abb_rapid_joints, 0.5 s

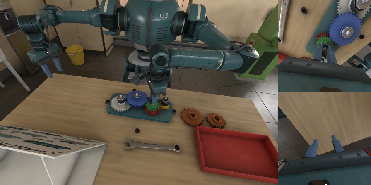R joints 85 85 -75 114 -87 99 -47, 365 -410 120, -1 0 -100, 97 -25 -1, 46. L joints 86 27 -84 104 -93 96 9, 419 64 79, -1 1 -100, -93 -37 0, 16. Torso joints 356. Base. Camera 822 56 502, -71 -10 -69, -16 99 3
T_ROB_R: MoveAbsJ [84.6,84.8,-75.3,113.5,-86.5,99.0,-46.6], vmax, fine, tool0;
T_ROB_R: g_MoveTo 45.9;
T_ROB_L: MoveAbsJ [85.7,26.6,-83.9,104.4,-92.6,95.5,9.3], vmax, fine, tool0;
T_ROB_L: g_MoveTo 16.0;
Set_torso [356.1];
Set_base [0.0,0.0,0.0];

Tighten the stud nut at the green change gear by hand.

T_ROB_R: MoveAbsJ [84.5,84.8,-75.4,113.6,-86.6,98.8,-46.6], vmax, fine, tool0;
T_ROB_L: MoveAbsJ [86.2,26.8,-84.9,104.4,-92.1,94.4,-55.1], vmax, fine, tool0;
T_ROB_L: g_MoveTo 10.1;
Set_torso [357.7];
Set_base [-0.2,0.1,0.0];
